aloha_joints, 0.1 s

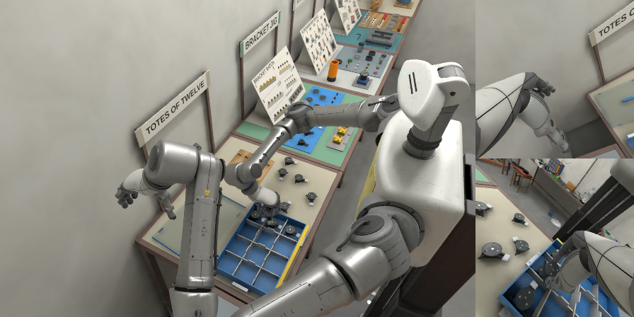R joints 56 30 -72 104 99 -100 -104, 426 -71 84, -4 -1 -100, -99 -15 4, 20, tips 14 25 134, 17 75 135, 7 48 73, -11 45 64. L joints 56 66 -21 126 67 -103 57, 601 307 490, 0 0 -100, -100 0 0, 104, tips 9 10 133, 25 -112 135, 6 -113 135, -11 -113 131. Torso joints 831. Base. Camera 185 668 1133, 32 -64 -70, -91 -41 -3
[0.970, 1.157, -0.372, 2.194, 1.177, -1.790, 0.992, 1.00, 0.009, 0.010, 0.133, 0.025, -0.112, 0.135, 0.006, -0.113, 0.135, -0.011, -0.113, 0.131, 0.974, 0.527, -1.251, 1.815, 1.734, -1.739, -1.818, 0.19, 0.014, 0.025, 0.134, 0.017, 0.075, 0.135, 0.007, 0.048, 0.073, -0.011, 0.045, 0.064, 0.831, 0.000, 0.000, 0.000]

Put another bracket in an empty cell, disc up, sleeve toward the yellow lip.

[0.968, 1.157, -0.371, 2.195, 1.177, -1.789, 0.992, 1.00, 0.009, 0.010, 0.133, 0.025, -0.112, 0.135, 0.006, -0.113, 0.135, -0.011, -0.113, 0.131, 1.114, 0.413, -1.446, 1.852, 1.751, -1.726, -1.949, 0.05, 0.014, 0.030, 0.133, 0.017, 0.071, 0.134, 0.007, 0.048, 0.073, -0.011, 0.045, 0.064, 0.831, 0.000, 0.000, 0.000]
